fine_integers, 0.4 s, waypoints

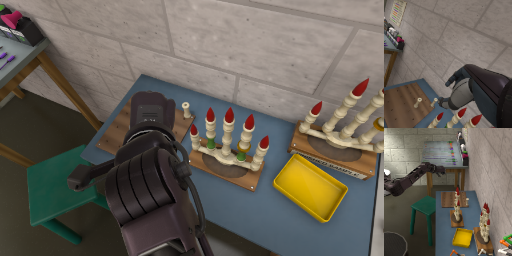R 495 -363 333, 38 20 -90, 92 -7 38, 17, tips 13 18 104, 13 59 105, 5 37 62, -9 34 55, -18 32 50. Base. Camera 270 -460 672, 51 4 -86, -6 -100 -8
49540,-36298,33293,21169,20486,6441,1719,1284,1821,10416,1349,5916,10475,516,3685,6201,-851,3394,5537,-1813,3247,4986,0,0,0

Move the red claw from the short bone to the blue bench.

50426,-42363,31295,20434,15798,10282,1621,1221,1911,10463,1212,5940,10512,515,3585,6237,-832,3392,5565,-1806,3327,5021,-3,-9,0
